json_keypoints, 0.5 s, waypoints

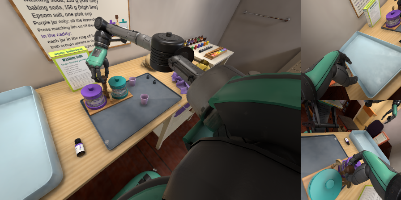R 584 -195 161, 0 0 -100, -49 87 0, 28, tips 16 25 124, 23 67 125, 6 70 125, -10 40 63, -21 39 57. L 407 386 298, -1 -1 -100, -97 26 1, 29, tips 15 -17 124, 15 -78 125, 6 -44 74, -10 -40 66, -22 -39 59. Base. Head -42 42. Camera 115 -55 496, 46 -50 -73, -66 -74 8
{"right": {"points": [584.4, -195.3, 280.9, 595.7, -215.9, 160.8, 572.1, -174.0, 161.0], "thumb": [15.7, 25.3, 124.2], "index": [23.4, 66.9, 125.4], "middle": [6.4, 69.9, 125.4], "ring": [-9.7, 40.3, 62.6], "little": [-20.7, 39.1, 56.9]}, "left": {"points": [407.9, 387.6, 418.2, 382.8, 392.5, 298.4, 430.3, 379.7, 298.0], "thumb": [14.8, -16.5, 124.1], "index": [15.0, -77.5, 124.8], "middle": [6.1, -43.7, 74.0], "ring": [-9.7, -40.4, 65.7], "little": [-21.6, -39.5, 59.5]}, "base": [0.0, 0.0, 0.000], "head": [-0.733, 0.734]}

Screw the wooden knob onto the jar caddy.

{"right": {"points": [584.7, -195.9, 280.5, 580.6, -211.3, 160.5, 588.8, -180.0, 160.5], "thumb": [16.1, 40.6, 120.0], "index": [22.6, 58.7, 123.4], "middle": [6.3, 58.9, 122.5], "ring": [-9.6, 40.4, 57.6], "little": [-20.6, 39.9, 52.9]}, "left": {"points": [408.2, 387.2, 418.3, 383.2, 392.1, 298.5, 430.4, 379.3, 298.1], "thumb": [14.9, -16.6, 124.1], "index": [15.0, -77.7, 124.8], "middle": [6.1, -43.8, 74.1], "ring": [-9.7, -40.4, 65.8], "little": [-21.5, -39.4, 59.3]}, "base": [0.0, -0.1, 0.000]}
